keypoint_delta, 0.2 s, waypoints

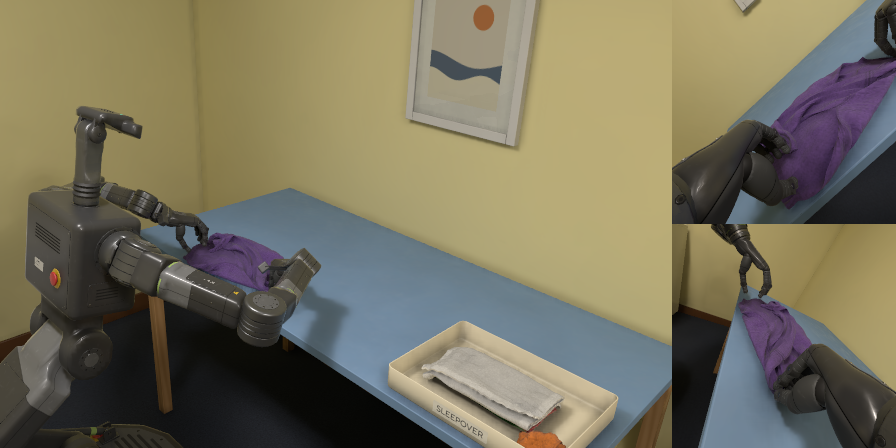R -151 918 1635, -24 94 24, -30 -31 90, 0, tips 14 39 125, 22 48 125, 2 48 126, -13 47 121, -28 49 109. L -415 878 1830, 21 97 14, -81 25 -53, 36, tips 14 -21 124, 22 -72 126, 3 -72 125, -12 -70 122, -28 -73 109. Base. Camera 1721, 1 40 92, 100 -3 0

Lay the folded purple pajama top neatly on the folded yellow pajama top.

R500500500t505534484i497482491m503490494r500501500l500501500 L504502493488501493497503498t500500500i500499500m500500500r500498500l500499500 B500500500
